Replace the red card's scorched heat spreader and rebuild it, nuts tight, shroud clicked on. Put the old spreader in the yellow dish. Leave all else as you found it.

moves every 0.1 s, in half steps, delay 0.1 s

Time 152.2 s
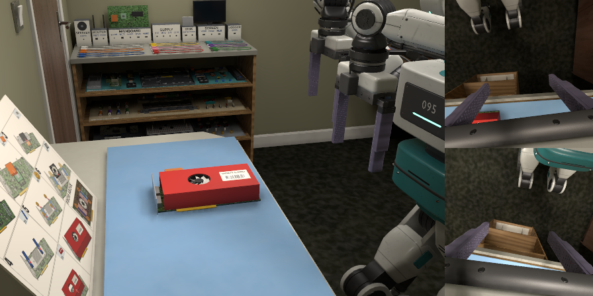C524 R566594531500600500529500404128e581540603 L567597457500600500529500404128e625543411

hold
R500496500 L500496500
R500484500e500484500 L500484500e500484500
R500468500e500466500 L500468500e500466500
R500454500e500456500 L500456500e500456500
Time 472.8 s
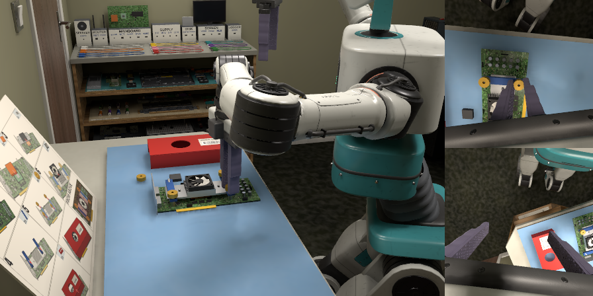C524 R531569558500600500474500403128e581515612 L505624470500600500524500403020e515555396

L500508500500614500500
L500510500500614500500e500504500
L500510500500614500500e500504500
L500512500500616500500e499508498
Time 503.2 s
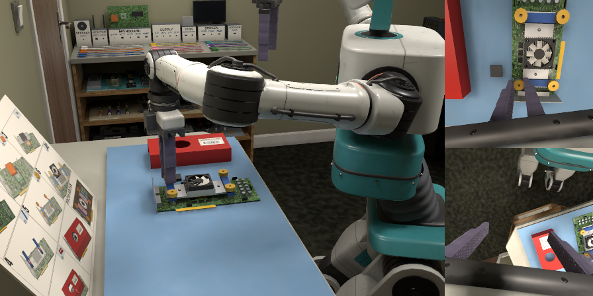C524 R531569558500600500474500403128e581515612 L469624481500600500517500402020e504553415

L500500500500612500500e500502500
L500500500500612500500
L500500500500604500512
L500500500500564500500
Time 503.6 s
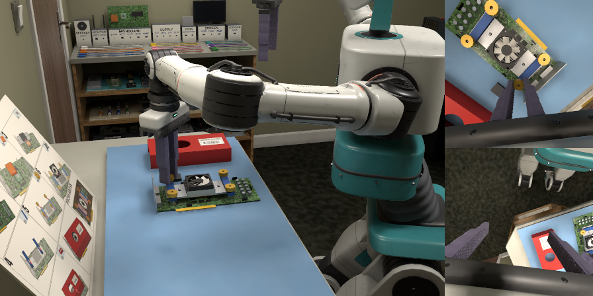C524 R531569558500600500474500403128e581515612 L470624481500600500439500421020e504554415

L500500500500522500500
hold
hold
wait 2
L500500500500452500500
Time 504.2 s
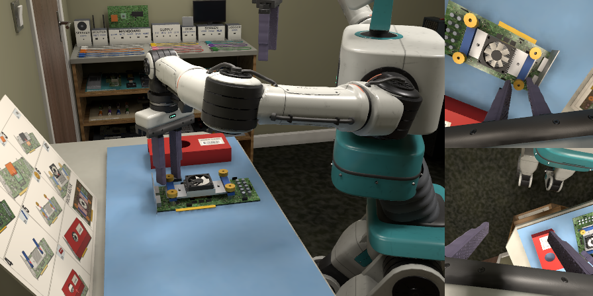C524 R531569558500600500474500403128e581515612 L469624481500600500431500427032e504554415

L500500500500406500500
L500500500500392500500e501490502
L502500499500390500500
L500500500500388500500
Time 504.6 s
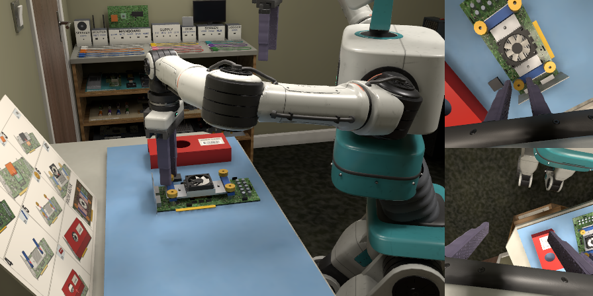C524 R531569558500600500474500403128e581515612 L470624481500600500502500400032e504553415

L500500500500390500500e503488501
L500500500500390500500
L501500502500390500500
L500500500500390500500
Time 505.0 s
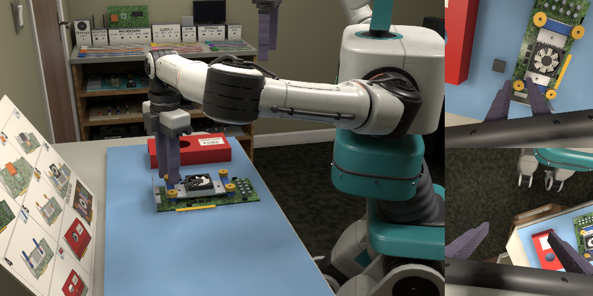C524 R531569558500600500474500403128e581515612 L470624481500600500576500435032e505551415

L500500500500390500500e504488499
L500500500500390500500
L500500500500390500500
L500498500501388502500
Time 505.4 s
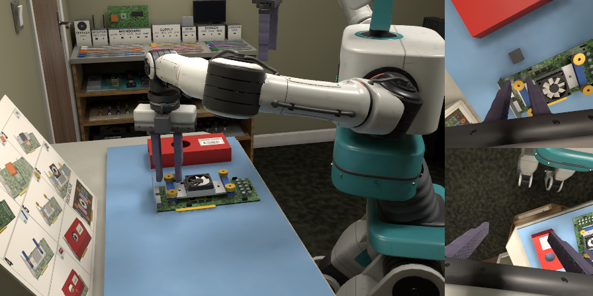C524 R531569558500600500474500403128e581515612 L470624481500600499599500514032e505549416

L500500500501388502500e504488499
L500500500500390500500
L500500500500390500500
L500500500500390500500e503486503
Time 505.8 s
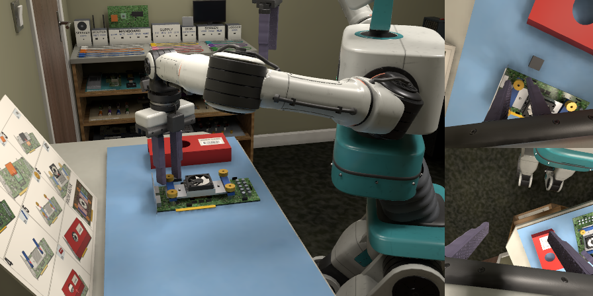C524 R531569558500600500474500403128e581515612 L470624481500600500555500583032e505547416

L500500500500390500500
L500500500500390500500
L500500500500390500500
L500500500500390500500e504482505
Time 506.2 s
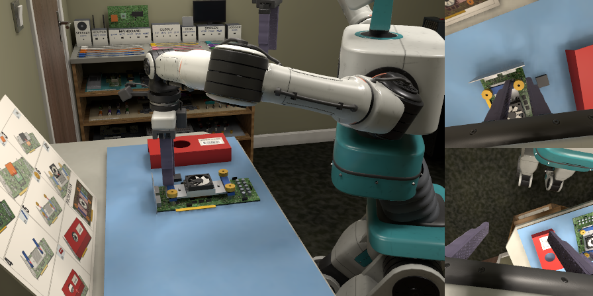C524 R531569558500600500474500403128e581515612 L470624481500600500474500597032e506544417

L500500500500390500500
L500500500500390500500
L500500500500390500500
L500500500500390500500
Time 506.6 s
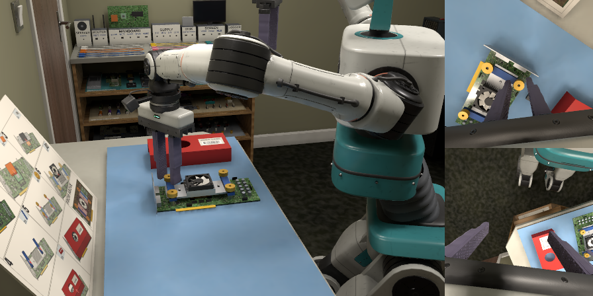C524 R531569558500600500474500403128e581515612 L470624481500600500411500545032e507541418

L500500500500398500480e505480509
L500498500500436500500
L501498502500478500500
L500500500
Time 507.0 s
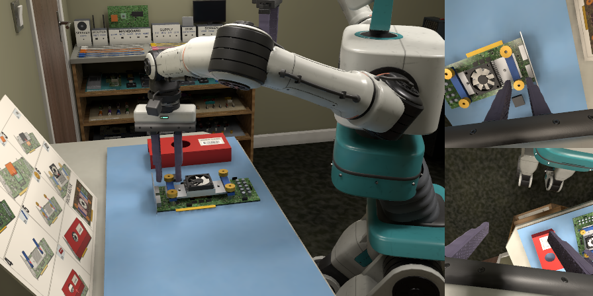C524 R531569558500600500474500403128e581515612 L470624481500600500400500497028e507538419

hold
hold
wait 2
L500500500500548500500
L500500500500596500500
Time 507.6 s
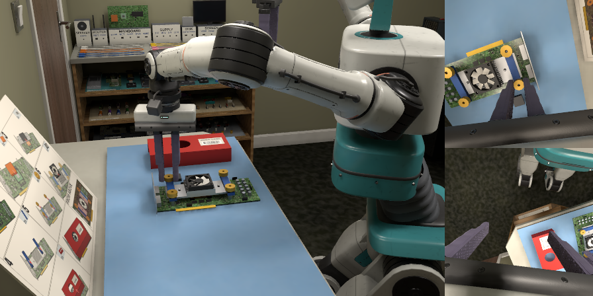C524 R531569558500600500474500403128e581515612 L470624482500600500401500512020e507539419

L500500500500610500500
L499500498500612500500
L499500498500612500500
L500500500500612500500e497510497
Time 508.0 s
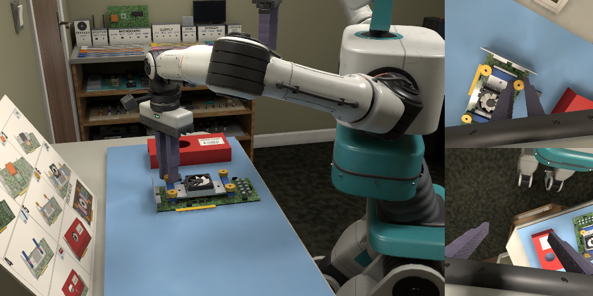C524 R531569558500600500474500403128e581515612 L470624481500600500444500583020e506543417

L500500500500612500500
L500500500500612500500
L500500500500614500500
L500500500500614500500e499506498
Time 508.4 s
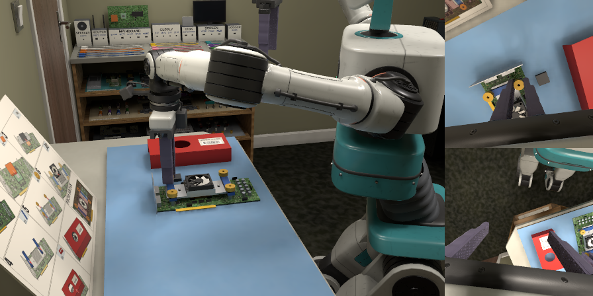C524 R531569558500600500474500403128e581515612 L470624481500600500526500597020e505546416

L500500500500612500500
L500502500500612500500
L500502500500614500500
L500504500500614500500
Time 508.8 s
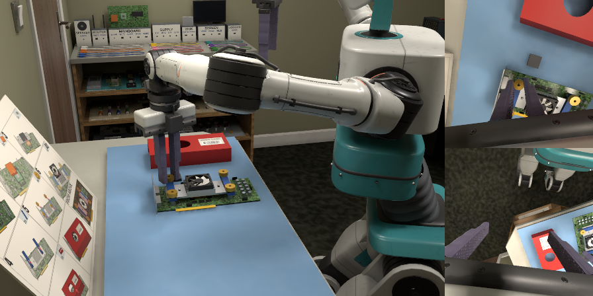C524 R531569558500600500474500403128e581515612 L470624481500600500590500543020e505548416

L500504500500612500500e499506498
L501506502500612500500
L501508502500612500500
L501508502500612500500
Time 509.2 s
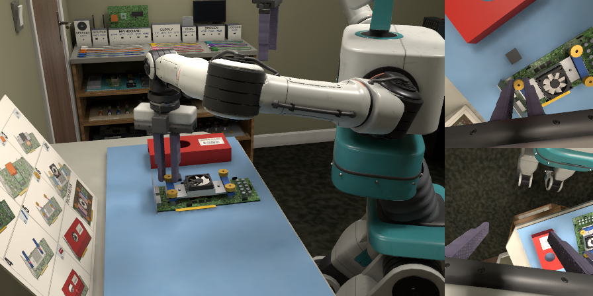C524 R531569558500600500474500403128e581515612 L470624481500600500592500460020e505550416

L501510502500614500500
L501512502500614500500e499508498
L501512502500614500500
L502512499500606500500
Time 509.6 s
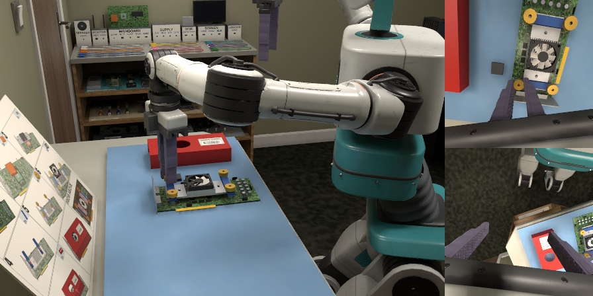C524 R531569558500600500474500403128e581515612 L469624481499600500529500404020e504552415

L502512499499566498500
L502512499499526498500
hold
hold
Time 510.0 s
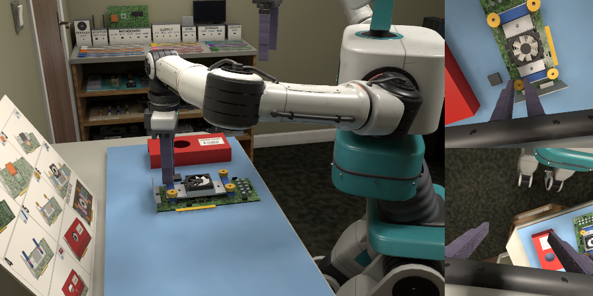C524 R531569558500600500474500403128e581515612 L469624481499600500501500400020e504553415

L502506499
L502502499499502498512
L502500499
hold
hold
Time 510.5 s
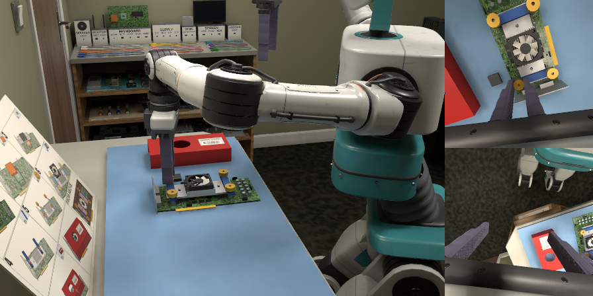C524 R531569558500600500474500403128e581515612 L470624481500600500501500400032e504553415

hold
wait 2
L500494500
L500488500
L499482503
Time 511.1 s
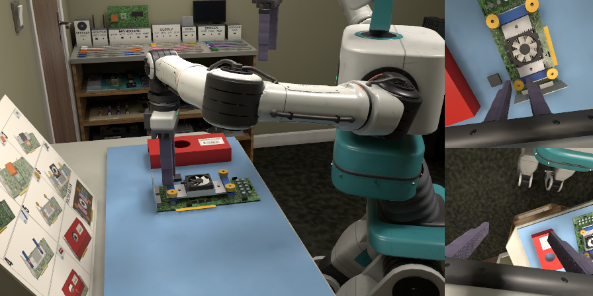C524 R531569558500600500474500403128e581515612 L470623481500600500500500400032e504553415

L500476504500500500540
L503474514500498500540
L507476529500496500540
L509486552500492500540
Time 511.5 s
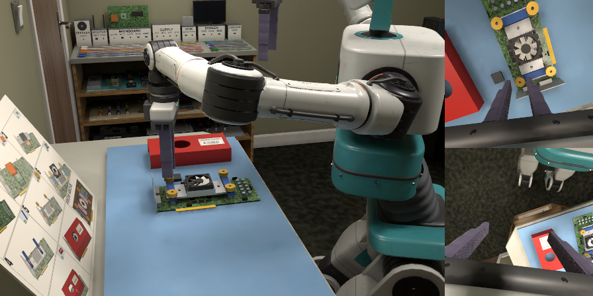C524 R531569558500600500474500403128e581515612 L470618484500600500501500400051e504550418

L513496572500490500540e485484561
L516502586500488500540
L516500592501488502540
L517500594500488500540
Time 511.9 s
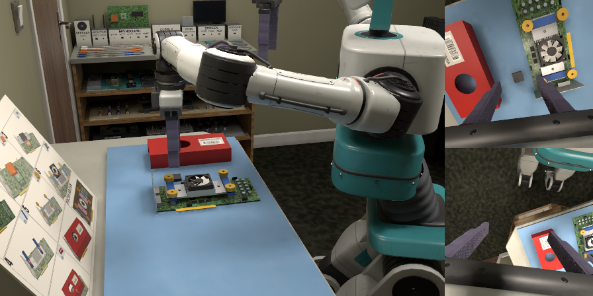C524 R531569558500600500474500403128e581515612 L473617500500600500509500400098e500548433

L517500594502486499519
L516500588503486501500
L513502579501490502500
L510512560500492500500
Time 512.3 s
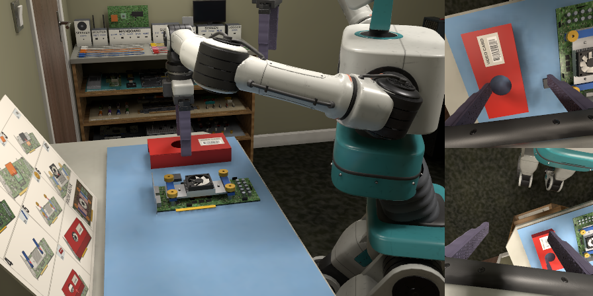C524 R531569558500600500474500403128e581515612 L476617520500600500519500402128e500548451

L507520540
L503514518503498501500
hold
hold
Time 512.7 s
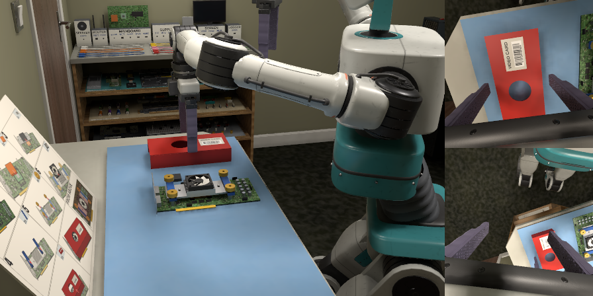C524 R531569558500600500474500403128e581515612 L478620527500600500523500403128e500550456

hold
L498518501
L500536500
L502538499
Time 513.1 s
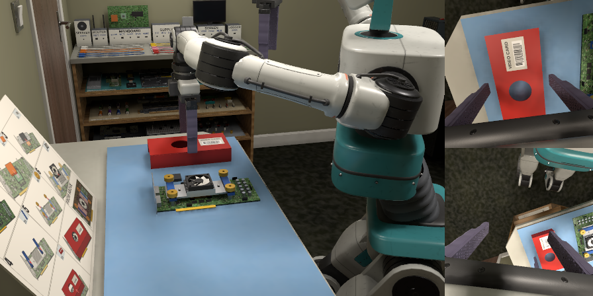C524 R531569558500600500474500403128e581515612 L477623527500600500522500403128e500552456

L500526500
L500518500
L500512500500500500466
L500506500
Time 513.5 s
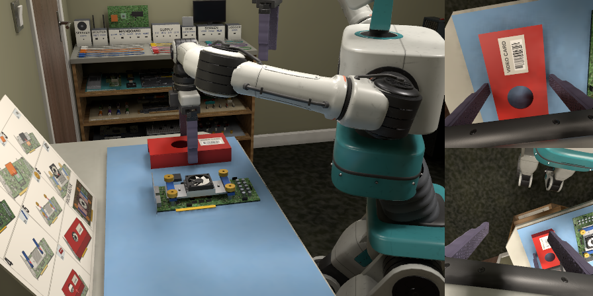C524 R531569558500600500474500403128e581515612 L477628527500600500522500403128e499554456

hold
hold
hold
hold
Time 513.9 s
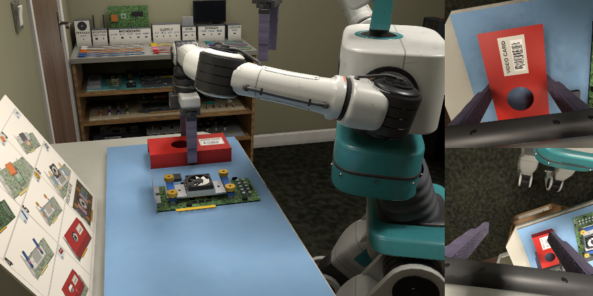C524 R531569558500600500474500403128e581515612 L478629527500600500522500403105e499554456

hold
L500492500
L500482500
L500468500
L500458500
L500452500
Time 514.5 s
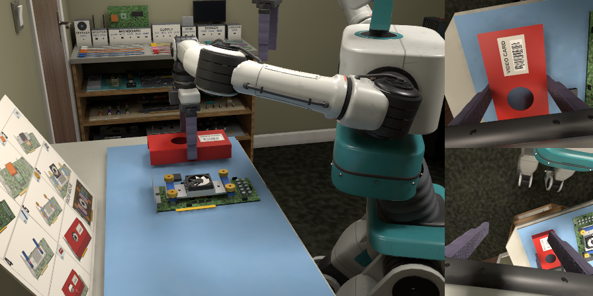C524 R531569558500600500474500403128e581515612 L478624527500600500522500403105e500551456

L499450498
L504458488e505472490
L506470472
L514486452
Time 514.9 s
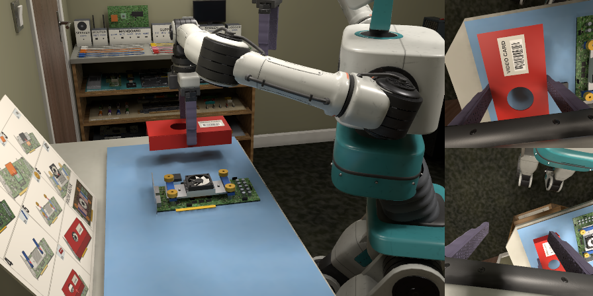C524 R531569558500600500474500403128e581515612 L478614526500600500522500403105e501546453

L518496435
L521500421499502498500
L524498416
L524498416
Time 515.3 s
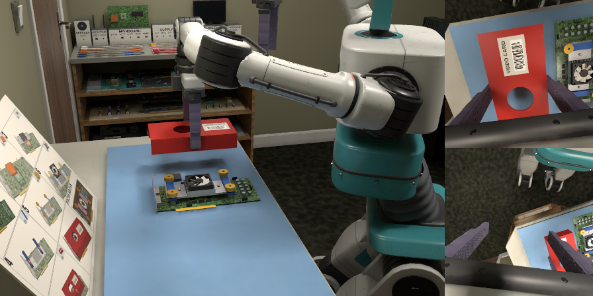C524 R531569558500600500474500403128e581515612 L482613511500600501521501402105e501545435

L523500414
L525500413e523496419
L524500416
L523500421497502499500
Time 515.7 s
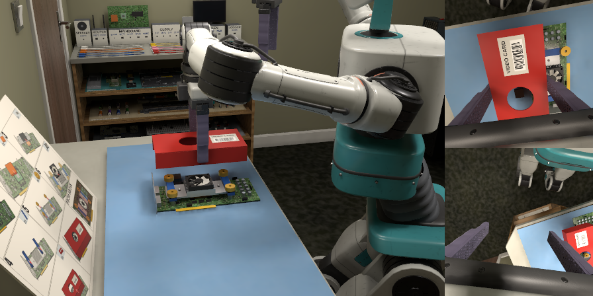C524 R531569558500600500474500403128e581515612 L488613492500600501521501402105e506545416

L519502426
L514510446
L510518464
L506514483
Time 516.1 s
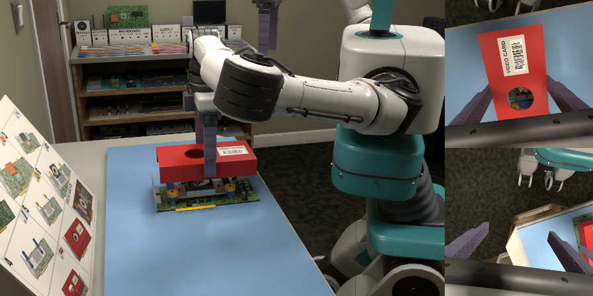C524 R531569558500600500474500403128e581515612 L492614478500600500521500402105e511548405

hold
hold
L500514500
L500530500
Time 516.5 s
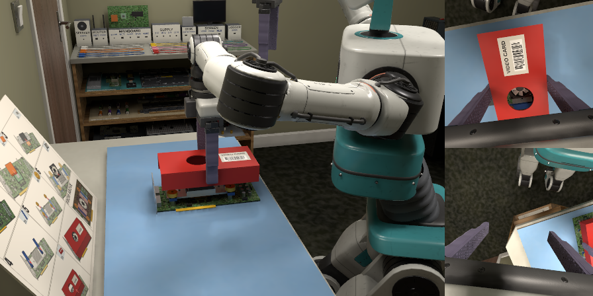C524 R531569558500600500474500403128e581515612 L492616477500600500521500402105e511549404

L500538500
L498536501
L498530501
L500526500
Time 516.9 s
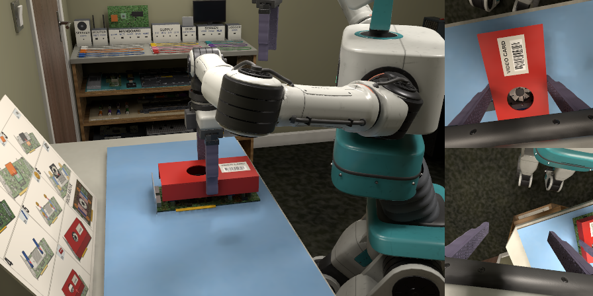C524 R531569558500600500474500403128e581515612 L492624477500600500521500402105e510552404

L500520500
L502514499
L499508498499500503500
hold
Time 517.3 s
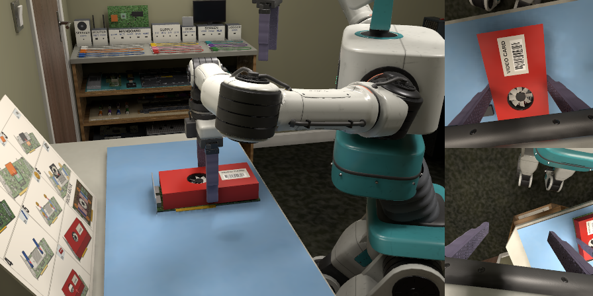C524 R531569558500600500474500403128e581515612 L492627477500600500521500402105e510553404

hold
L499510498
L499516498
L499522496e500502500
L499526496
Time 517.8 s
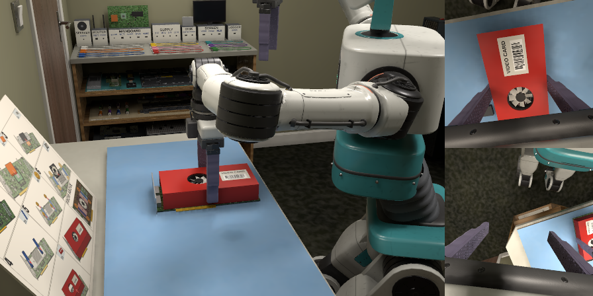C524 R531569558500600500474500403128e581515612 L492627477499600500521500402105e510553404

L499528496
L497528497
L497530497
L497528497
L499520496
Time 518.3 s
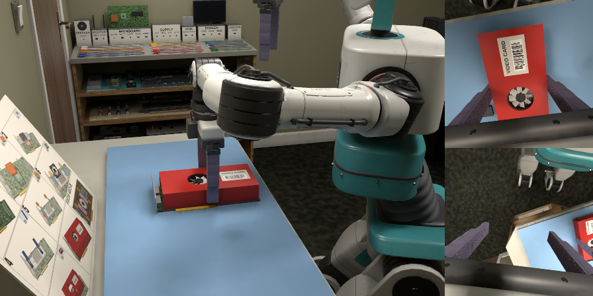C524 R531569558500600500474500403128e581515612 L492628477499600500521500402105e510553404

L499510496
L499504496
L497500497
L497496497
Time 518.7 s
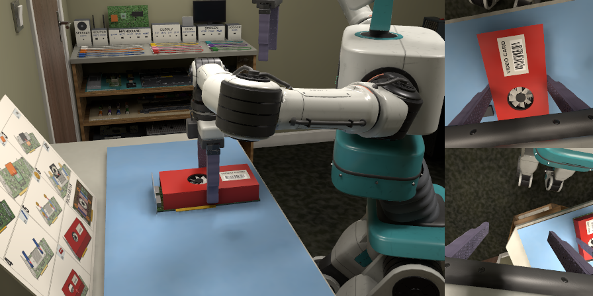C524 R531569558500600500474500403128e581515612 L492628477499600500521500402105e510553404

hold
hold
hold
L500498500
L500500500499500498523
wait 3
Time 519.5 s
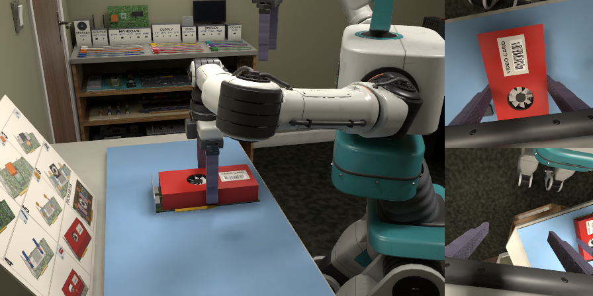C524 R531569558500600500474500403128e581515612 L492628477499600500521500402105e510553404

hold
hold
L502500499
L502490499500500500500
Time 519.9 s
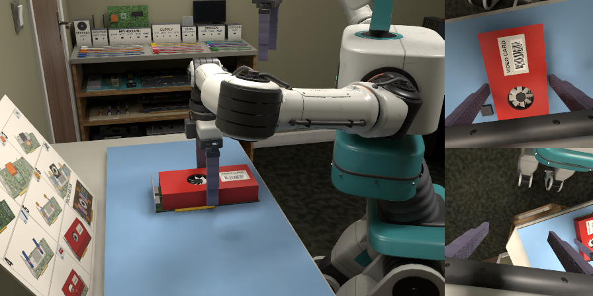C524 R531569558500600500474500403128e581515612 L492627477500600500521500402128e510553404

L502474499
L500456500
L502442495
L527438468
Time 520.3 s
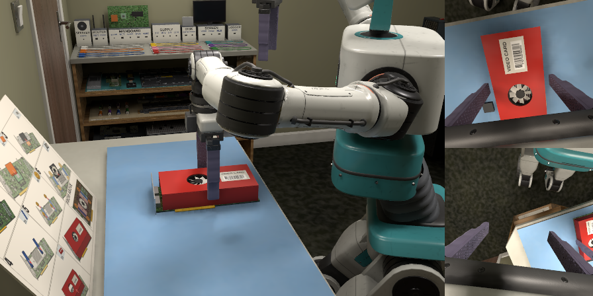C524 R531569558500600500474500403128e581515612 L492620476500600500521500402128e511550403

L551440438
L561452425e558494429
L557466429e558504433
L535484457e535506463
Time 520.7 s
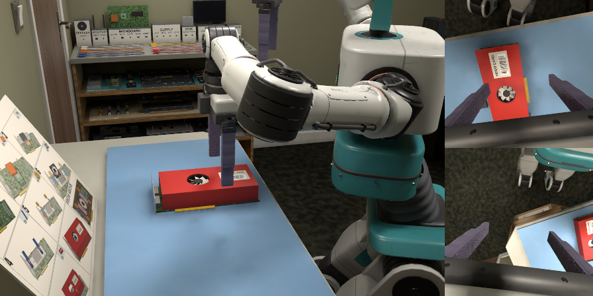C524 R531569558500600500474500403128e581515612 L503608464499600501521501402128e523549389

L511496485
hold
hold
hold
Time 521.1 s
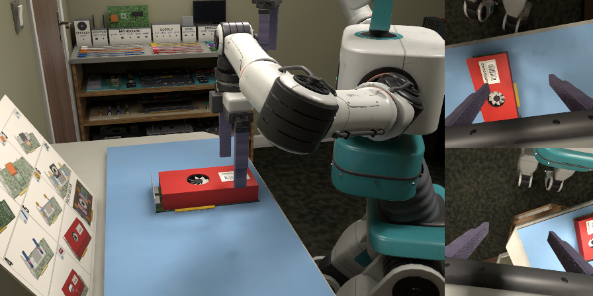C524 R531569558500600500474500403128e581515612 L505607460500600500521500402128e524549388

hold
hold
hold
hold
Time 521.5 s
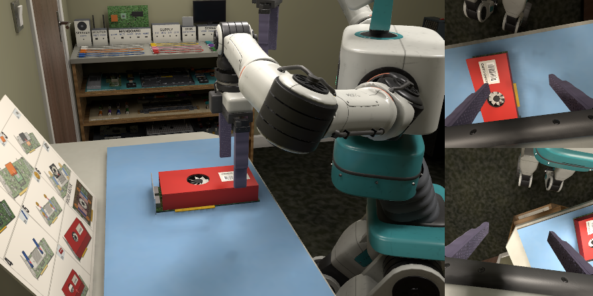C524 R531569558500600500474500403128e581515612 L506607460500600500521500402128e524549388

hold
hold
hold
hold
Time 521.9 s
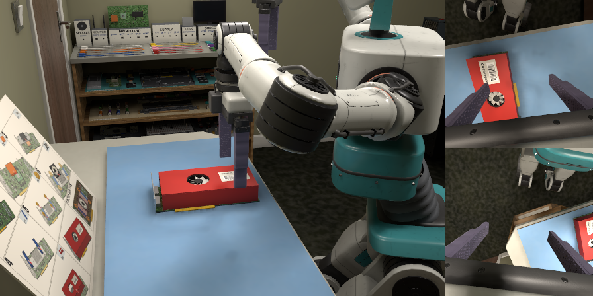C524 R531569558500600500474500403128e581515612 L506607460500600500521500402128e524549388

done
